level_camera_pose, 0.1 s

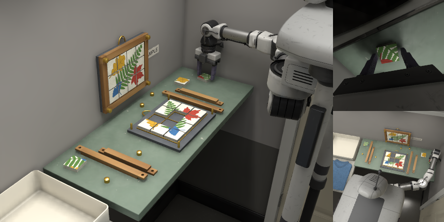R 197 804 1623, -1 100 0, 76 1 -65, 66. Base. Camera 827, 1 53 85, 100 -2 0
R549701656499600500576501435066 B500500500

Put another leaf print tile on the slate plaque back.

R549701656499600500576501435043
